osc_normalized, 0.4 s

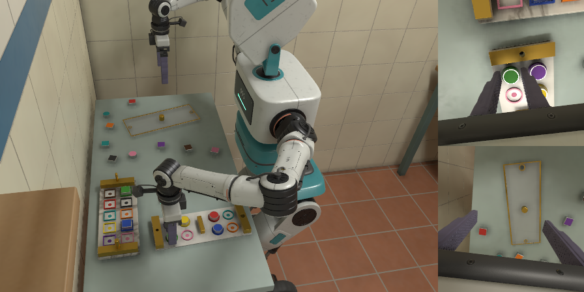R 373 -346 201, 0 0 -100, 0 100 0, 128. L 436 311 23, 0 -1 -100, 1 -100 1, 39. Base. Camera 515 1070 1014, -20 -74 -64, -97 23 5

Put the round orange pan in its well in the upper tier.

[0.000, 0.000, 0.000, 0.000, 0.000, 0.000, -1.00, 0.009, -0.297, 0.153, 0.003, 0.155, -0.001, 0.32, 0.000, 0.000, 0.000]
